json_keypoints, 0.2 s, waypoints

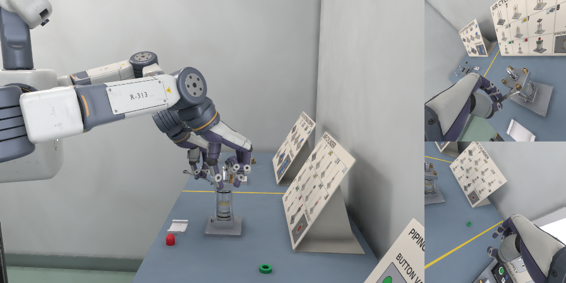R 500 -370 272, 0 0 -100, 98 17 0, 12, tips 15 28 124, 16 66 126, 7 44 74, -10 40 66, -22 39 60. L 530 38 171, 3 2 -100, -84 -55 -4, 6, tips 15 -34 125, 24 -56 126, 7 -55 125, -10 -43 56, -22 -42 51. Base. Camera 278 -1102 517, 24 95 -20, 97 -25 -1
{"right": {"points": [500.9, -370.7, 392.4, 484.6, -373.2, 272.5, 516.0, -367.7, 272.4], "thumb": [15.1, 27.8, 124.2], "index": [15.5, 65.9, 125.6], "middle": [6.5, 43.6, 73.8], "ring": [-10.3, 40.3, 65.6], "little": [-21.5, 39.0, 59.7]}, "left": {"points": [526.5, 35.2, 291.4, 519.3, 30.7, 171.0, 541.1, 44.8, 172.0], "thumb": [15.0, -34.4, 124.8], "index": [24.4, -55.6, 125.8], "middle": [6.9, -55.0, 125.3], "ring": [-10.0, -43.0, 56.2], "little": [-21.8, -41.5, 51.2]}, "base": [0.0, 0.0, 0.000]}

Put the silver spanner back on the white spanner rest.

{"right": {"points": [500.8, -370.4, 392.7, 484.5, -373.0, 272.8, 516.0, -367.4, 272.7], "thumb": [15.0, 27.7, 124.2], "index": [15.4, 65.8, 125.5], "middle": [6.5, 43.1, 73.3], "ring": [-10.3, 40.3, 65.7], "little": [-21.2, 39.0, 59.7]}, "left": {"points": [525.3, 34.0, 291.4, 520.5, 31.2, 171.1, 537.0, 42.4, 171.9], "thumb": [15.6, -51.4, 119.0], "index": [23.5, -50.7, 124.1], "middle": [5.8, -46.3, 121.1], "ring": [-10.1, -43.3, 56.1], "little": [-21.1, -40.6, 51.9]}, "base": [-0.1, -0.1, 0.000]}
